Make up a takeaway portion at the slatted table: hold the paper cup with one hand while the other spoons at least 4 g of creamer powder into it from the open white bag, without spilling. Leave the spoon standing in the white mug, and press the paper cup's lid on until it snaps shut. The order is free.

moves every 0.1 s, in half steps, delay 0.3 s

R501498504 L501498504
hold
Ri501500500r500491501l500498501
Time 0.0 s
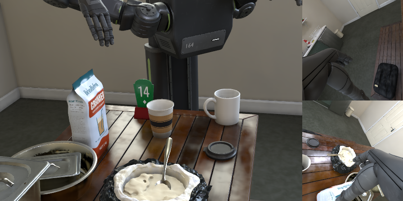C524 R465567517500600500549500413081t513490603i518589604m503590605r489590602l476588586e421546600 L583547509500600500452500588081t513510603i518411604m503410605r489410602l476412586e591519602

Rm501500500r500464495l502480506
Ri502500500m502500500r502446473l505455497
Rr502456456l506448473
Rl504466460
hold
Rl500500487
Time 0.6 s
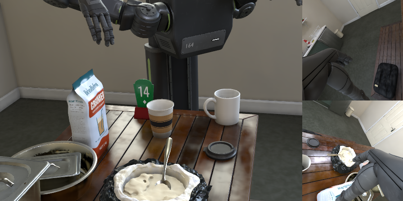C524 R465567517500600500549500413081t513490603i519589604m505590605r490544588l479555589e421546600 L583547509500600500452500588081t513510603i518411604m503410605r489410602l476412586e591519602

Ri500499500r500500495l500501495
R500498498499500502500t500506501i500491501m500494500 L497504505499500502500
R496498493495500505500t500511501i500486501m500488500 L489510507496500507500
R490500482489502513500t500512501i500486501m500488500 L474520512491500514500e524490515
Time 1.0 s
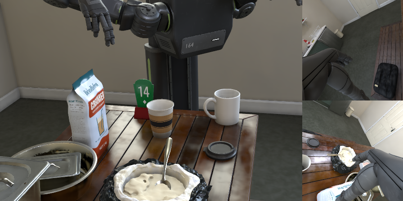C524 R465567517500600500549500413081t513489603i520589604m505590605r491533559l482532552e421546600 L583547509500600500452500588081t513510603i518411604m503410605r489410602l476412586e591519602

R482500469484502518500t500513500i500488500m500488500 L455532519487498522500e542488521
R475500457478504528500t500512500i500489500m500488500 L436546525483498531500e557492523
R469500446471504534500t500513500i500489500m500488500 L421558531478498538500e563494524
R467498440468502538500t500513500i500490500m500488500 L409566534475498543500e563500522
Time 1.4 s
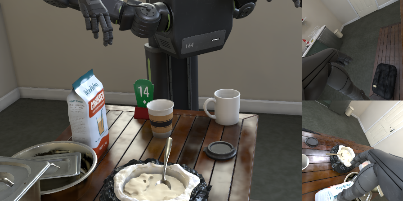C524 R464567515497600497548499412063t513501605i520574606m505578605r491533555l482533550e421545599 L581549510496600498452500587081t513510603i518411604m503410605r489410602l476412586e594518604

R467494438467500541500i500495500m500495500 L404570535472500546500
R469490438465498543500t500503500i500497500m500495500 L400572536472500548500e536500514
R473488439465496543500t500503500m500496500 L400574536472500548500e522502507
R478486442465492545500t500505499i500495499m500495499 L400576536473498550500e519512493
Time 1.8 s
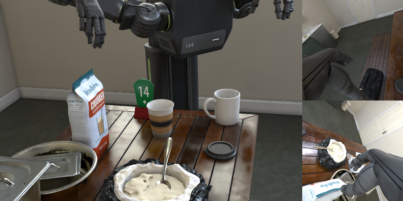C524 R459567506480597484547495412034t513516605i520561606m505564605r491533555l482533550e423542597 L568558513478597486450501587081t513510603i518411604m503410605r489410602l476412586e603517608

R483482444467490545500t500502500i500499500m500498500 L402578538475498549500e518524479
R489480447467486545500 L400580538475500549500e523544460
R494480448469486544500 L398578539475500549500e536578434
R499478451469482544500t500499500 L398578537473500550500e547620411
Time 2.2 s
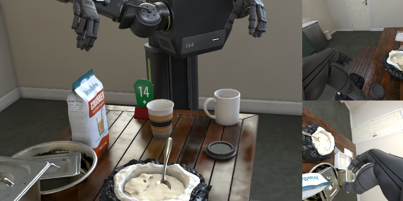C524 R454565496460586467551491414025t513521604i520558605m505559605r491533555l482533550e424540594 L553569517456585471449502586081t513510603i518411604m503410605r489410602l476412586e606518608

R503478452471482544500 L397576535471500550500e545662395
R510478455473478543500 L397572533469500551500e532696392
R515480459473478543500 L399572532469498553500e511722399
R520482462475476543500 L401574532473498550500e488738416
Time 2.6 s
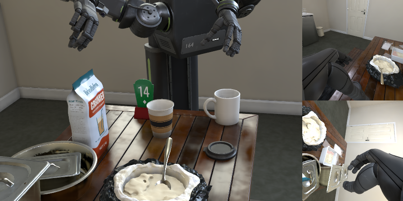C524 R452562487445568451559491420027t513520604i520559606m505559605r491533555l482533550e425539590 L537582522438568461448501585081t513510603i518411604m503410605r489410602l476412586e612532597

R523482466477474542500e498510482 L406578528476498545500e467746440
R526484469481476540500e503508477 L415584522480498536500e451734466
R525486474482478535500e503506479 L426590516486496526500e444712489
R522490480486482528500e502506481 L439586510490496517500e444676505
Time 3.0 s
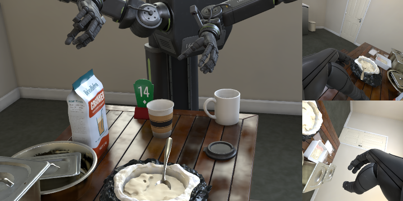C524 R454558478438545435571496430027t513519604i520559606m505559605r491533555l482533550e426540586 L519594527422542453448500585081t513510603i518411604m503410605r489410602l476412586e612565583

R517494486489486521500 L454576507e454638515
R511494493493490514500 L470556505e467594516
Le478556511
R504496501 L493516504500500500500
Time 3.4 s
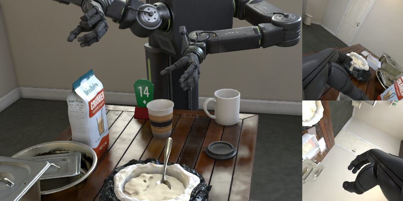C524 R458556474439530427578503437027t513519604i520559606m505559605r491533555l482533550e426541584 L509605528419530450447500585081t513510603i518411604m503410605r489410602l476412586e604594582

R502498501
hold
hold
hold
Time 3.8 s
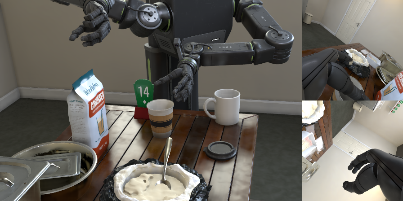C524 R459555473440526424579505440027t513519604i520559606m505559605r491533555l482533550e426541583 L506611529419529449447500585081t513510603i518411604m503410605r489410602l476412586e602601583

hold
hold
R501496506 L503496503
hold
hold
R501496506
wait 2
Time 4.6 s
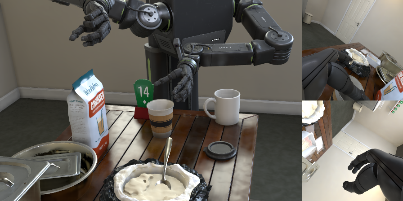C524 R459555474440526424579505440027t513519604i520559606m505559605r491533555l482533550e426541583 L506611529419529449447500585081t513510603i518411604m503410605r489410602l476412586e602601583

hold
R502496501499500502500
R506496499496496507500
R514492490492490516500e506494490
R529492483485480530500e511488487
R548492476480470546500e516480482
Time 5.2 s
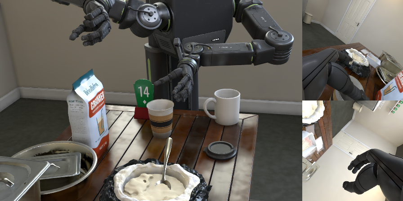C524 R459555474440525424579505440027t513519604i520559606m505559605r491533555l482533550e426541583 L506611529419529449447500585081t513510603i518411604m503410605r489410602l476412586e602601583

R570498473475458561500e521478475
R593514476475444576500e525476467
R615538483478432588500e530476462
R631570496484420598500e535476457
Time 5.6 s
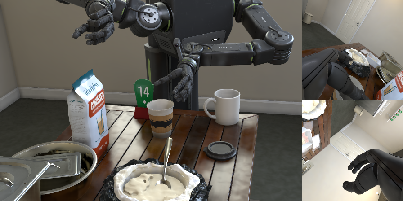C524 R465553470448506415584517449027t513519604i520559606m505559605r491533555l482533550e428539581 L506611529419529449447500585081t513510603i518411604m503410605r489410602l476412586e602601583

R637606513492412607500e538478452
R631640531502406615500e541480447
R612672549510404619500e542486445
R585690562516408620500
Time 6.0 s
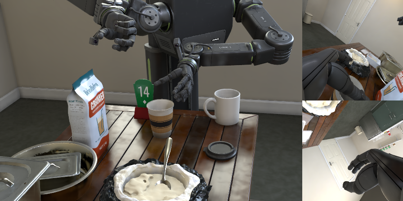C524 R481558467480481404583549473027t513519604i520559606m505559605r491533555l482533550e433534575 L506611529419529449447500585081t513510603i518411604m503410605r489410602l476412586e602601583

R552696572519414617500e542496443
R519688573522422610500e540500445
R494668569520432600500e536504450
R477642561517444588500e531506456
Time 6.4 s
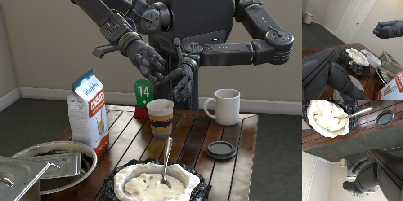C524 R500584473537491408543590508027t513519604i520559606m505559605r491533555l482533550e440532567 L506611529419529449447500585081t513510603i518411604m503410605r489410602l476412586e602601583

R470610548515454571500e524508463
R473576535511468553500e518506473
R481546523506480534500
hold
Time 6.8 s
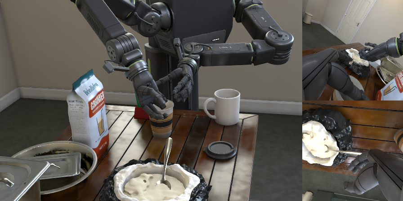C524 R501611484563526427487596523027t513519604i520559606m505559605r491533555l482533550e445532560 L506611529419529449447500585081t513510603i518411604m503410605r489410602l476412586e602601583

hold
R499502504501498504500
hold
hold
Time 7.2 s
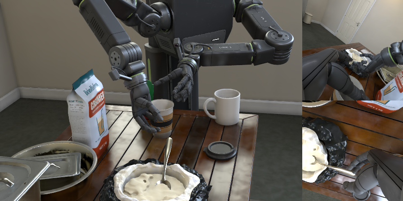C524 R498619488565540436467591523027t513519604i520559606m505559605r491533555l482533550e447532558 L506611529419529449447500585081t513510603i518411604m503410605r489410602l476412586e602601583

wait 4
R502504501 L501508504
R502512501 L499518502e496528509
R502526501500500498500 L499538502e494552520
R504538499 L499554502e492570529
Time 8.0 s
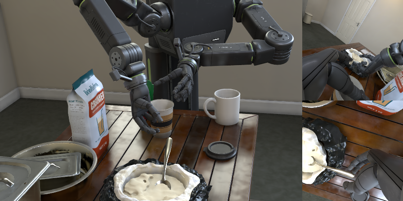C524 R498620488565541436465591524027t513519604i520559606m505559605r491533555l482533550e447532558 L506611529419529449447500585081t513510603i518411604m503410605r489410602l476412586e602601583

R507542496499502494500 L500570502e489588542
R512542491498502490500 L500578500e485596551
R519534485496504484500 L498578500e482594554
R523528482496504482500 L494574499e478582553
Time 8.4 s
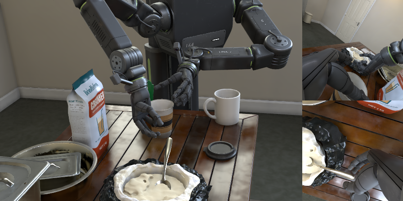C524 R498625487565540436467591523027t513519604i520559606m505559605r491533555l482533550e449534555 L506618529419529449447500585081t513510603i518411604m503410605r489410602l476412586e601610587

R524520480496504482500 L489562496e470570546
R522514480496502484500 L484548493e466556539
R521508483497502488500 L482534492e464544531
R516504488498502492500 L480524492e464532523
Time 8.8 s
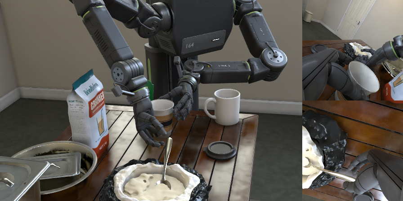C524 R502630484567534434475594522027t513519604i520559606m505559605r491533555l482533550e450538550 L505629528419529449447500585081t513510603i518411604m503410605r489410602l476412586e598623595

R511502493499502494500 L484514493e469524518
L489508496e477518514
R504498499500500498500 Le486512510
hold
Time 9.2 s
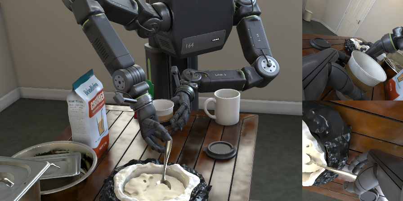C524 R504631481568530433480595522027t513519604i520559606m505559605r491533555l482533550e450542548 L502634526419529449447500585081t513510603i518411604m503410605r489410602l476412586e593629599

R500498502 L500500500
hold
hold
R501498504
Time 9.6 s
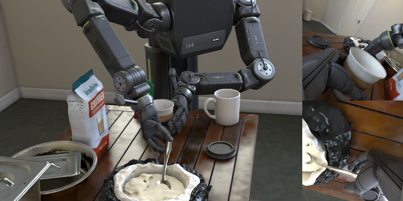C524 R505631481568529433481596522027t513519604i520559606m505559605r491533555l482533550e449543548 L501635526419529449447500585081t513510603i518411604m503410605r489410602l476412586e591631600

hold
Rt500503500i500496500m500497500 Lt500498501i500502501m500503500r500503500l500502501
Rt500505500i500494500m500495500 Lt500492501i500508501m500508500r500508500l500506503
Ri500494500m500495500 Lt500489501i500512501m500512500r500512500l500508504
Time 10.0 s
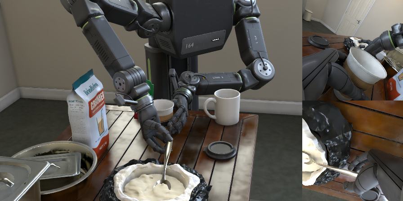C524 R505631481568529433481596522027t513519604i520559606m505559605r491533555l482533550e449543548 L501635526419529449447500585081t513510603i518411604m503410605r489410602l476412586e591631600

Rt500504500i500494500m500495500 Lt500488500i500512500m500512500r500512500
Rt500504500i500494500m500495500 Lt500496500i500501500m500501500r500505500l500504502
Rt500504500i500494500m500495500 Lt500492501i500502501m500500501r500504500l500504502
Rt500504500i500493500m500494500 Lt500489501i500504501m500499500
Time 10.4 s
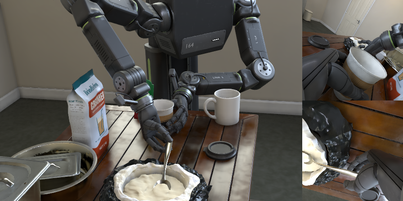C524 R505631481568529433481596522018t513524604i520553606m505554605r491533555l482533550e449543548 L501635526419529449447500585069t513502605i518421606m503420605r490420602l476418589e591631600

Rt500504500i500493499m500494500 Lt500491501i500506501m500502500
Rt500504500i500494499m500494500 Lt500491500i500508500m500503499r500502500l501502501
Rt500504500m500495499
Rt500505498i499496498m500497498 Lt501491500
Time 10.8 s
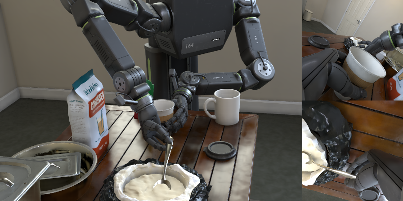C524 R505631481568529433481596522005t513529604i520545606m505547606r491533555l482533550e449543548 L501635526419529449447500585064t513497605i518421606m503422606r490424602l476423591e591631600

Rt502518492i497490496m499492495r500501498l501500499 Lm500501500r500502500
Rt504530484i495485492m499487492r500500497l501500498
Rt505532481i495483491m499486491
Rt505531482m499486491r500500498l500500498
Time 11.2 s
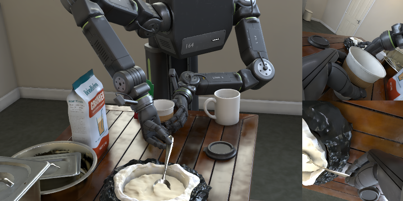C524 R505631481568529433481596522000t513531604i520542605m505543605r491533555l482533550e449543548 L501635526419529449447500585063t513498605i518422605m503423605r490425602l477425592e591631600

Rr500500498l500500498
Ri495482490r500500498
Rr500500498l501501498
hold
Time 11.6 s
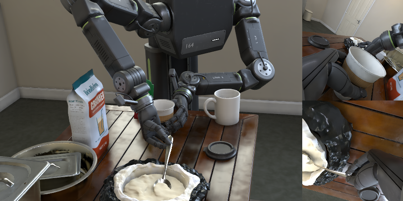C524 R505631481568529433481596522000t513533603i519542605m505542604r492534552l482533547e449543548 L501635526419529449447500585063t513498605i518422605m503423605r490425602l477425592e591631600

Ri495482491r500500498l500501498
hold
hold
Rm498487492r500501499l500501499
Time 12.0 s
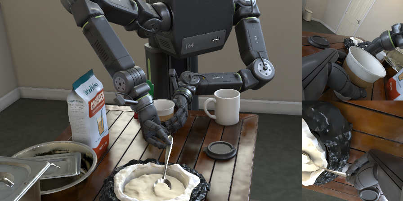C524 R505631481568529433481596522000t513533603i520542605m505542604r492534550l482534545e449543548 L501635526419529449447500585063t513498605i518422605m503423605r490425602l477425592e591631600

hold
hold
hold
Rt504531482r500501499l500500499
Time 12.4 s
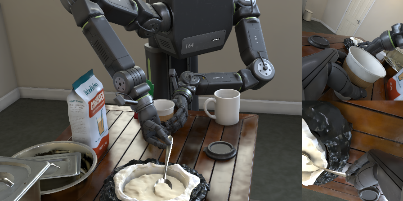C524 R505631481568529433481596522000t513533603i520542605m506542604r492534548l482535544e449543548 L501635526419529449447500585063t513498605i518422605m503423605r490425602l477425592e591631600

hold
hold
hold
hold
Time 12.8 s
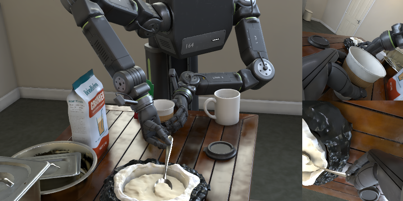C524 R505631481568529433481596522000t513533603i520542605m506542604r492535548l482535543e449543548 L501635526419529449447500585063t513498605i518422605m503423605r490425602l477425592e591631600

hold
hold
hold
hold
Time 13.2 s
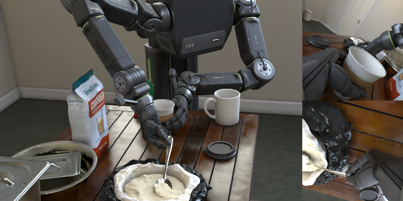C524 R505631481568529433481596522000t513533603i520542605m506542604r492535547l481535543e449543548 L501635526419529449447500585063t513498605i518422605m503423605r490425602l477425592e591631600

hold
hold
hold
hold
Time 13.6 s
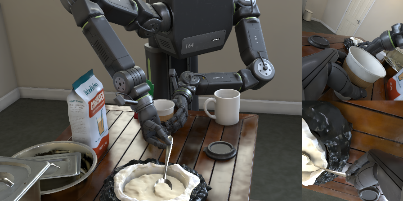C524 R505631481568529433481596522000t513533603i520542605m506542604r492535547l481535543e449543548 L501635526419529449447500585063t513498605i518422605m503423605r490425602l477425592e591631600

hold
hold
hold
hold
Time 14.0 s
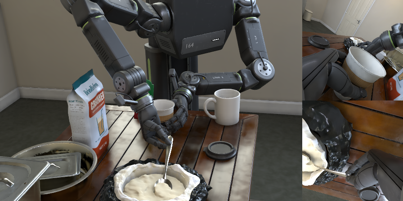C524 R505631481568529433481596522000t513533603i520542605m506542604r492535547l481535543e449543548 L501635526419529449447500585063t513498605i518422605m503423605r490425602l477425592e591631600

hold
hold
hold
hold
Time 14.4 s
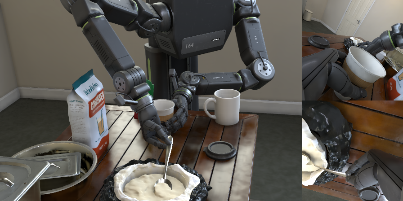C524 R505631481568529433481596522000t513533603i520542605m506542604r492535547l481535543e449543548 L501635526419529449447500585063t513498605i518422605m503423605r490425602l477425592e591631600

hold
hold
hold
hold
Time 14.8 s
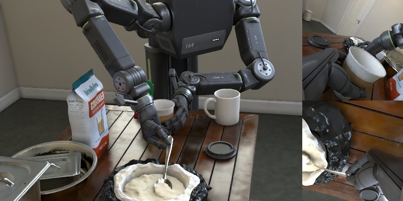C524 R505631481568529433481596522000t513533603i520542605m506542604r492535547l481535543e449543548 L501635526419529449447500585063t513498605i518422605m503423605r490425602l477425592e591631600

hold
hold
hold
hold
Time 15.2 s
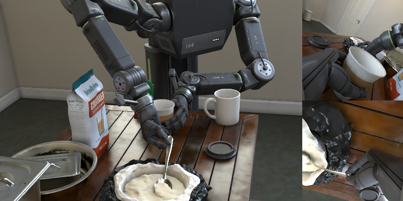C524 R505631481568529433481596522000t513533603i520542605m506542604r492535547l481535543e449543548 L501635526419529449447500585063t513498605i518422605m503423605r490425602l477425592e591631600

Ri494481490m498488493r500501499
hold
hold
hold
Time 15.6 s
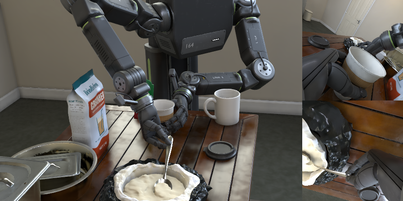C524 R505631481568529433481596522000t513533603i520542605m506542604r492535547l481535543e449543548 L501635526419529449447500585063t513498605i518422605m503423605r490425602l477425592e591631600

hold
hold
hold
hold
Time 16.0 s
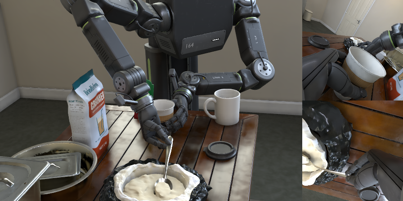C524 R505631481568529433481596522000t513533603i520542605m506542604r492536547l481535542e449543548 L501635526419529449447500585063t513498605i518422605m503423605r490425602l477425592e591631600

hold
hold
hold
hold
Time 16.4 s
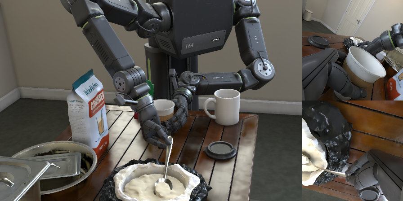C524 R505631481568529433481596522000t513533603i520542605m506542604r492536547l481535542e449543548 L501635526419529449447500585063t513498605i518422605m503423605r490425602l477425592e591631600

hold
hold
Lt499491501
hold
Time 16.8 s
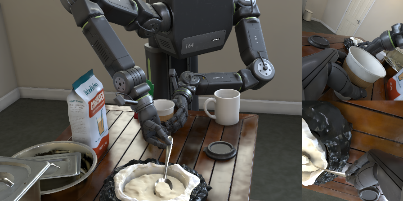C524 R505631481568529433481596522000t513533603i520542605m506542604r492536547l481535542e449543548 L501635526419529449447500585063t513498605i518422605m503423605r490425602l477425592e591631600

hold
hold
hold
hold
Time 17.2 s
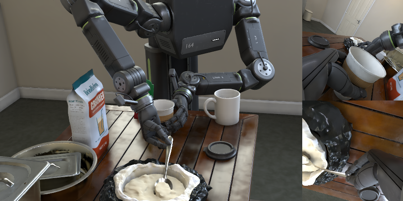C524 R505631481568529433481596522000t513533603i520542605m506542604r492536547l481535542e449543548 L501635526419529449447500585063t512498605i518422605m503423605r490425602l477425592e591631600

hold
hold
hold
hold
